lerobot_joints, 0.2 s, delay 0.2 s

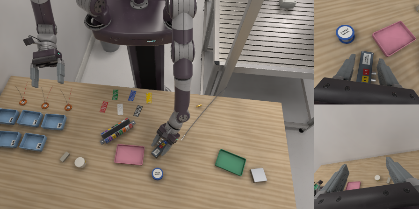R joints 39 -1 42 124 -53 -63 -158, 454 -302 414, 94 15 -29, 11 -98 -15, 94. L joints 4 59 63 30 95 29 46, 578 121 49, 48 -44 -76, -67 -74 1, 56. Torso joints 901. Camera 928 154 1130, -48 -4 -88, -5 100 -2
{"right_j1.pos": 39.0, "right_j2.pos": -1.1, "right_j3.pos": 41.7, "right_j4.pos": 123.8, "right_j5.pos": -52.9, "right_j6.pos": -63.2, "right_j7.pos": -158.3, "right_grip.pos": 100, "left_j1.pos": 4.3, "left_j2.pos": 59.1, "left_j3.pos": 63.3, "left_j4.pos": 29.6, "left_j5.pos": 95.2, "left_j6.pos": 28.5, "left_j7.pos": 45.9, "left_grip.pos": 59, "t1.pos": 901.5}

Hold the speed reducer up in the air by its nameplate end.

{"right_j1.pos": 39.1, "right_j2.pos": -1.1, "right_j3.pos": 41.7, "right_j4.pos": 123.9, "right_j5.pos": -52.9, "right_j6.pos": -63.2, "right_j7.pos": -158.3, "right_grip.pos": 100, "left_j1.pos": 2.8, "left_j2.pos": 66.6, "left_j3.pos": 58.4, "left_j4.pos": 26.0, "left_j5.pos": 95.8, "left_j6.pos": 27.7, "left_j7.pos": 47.0, "left_grip.pos": 54, "t1.pos": 901.5}
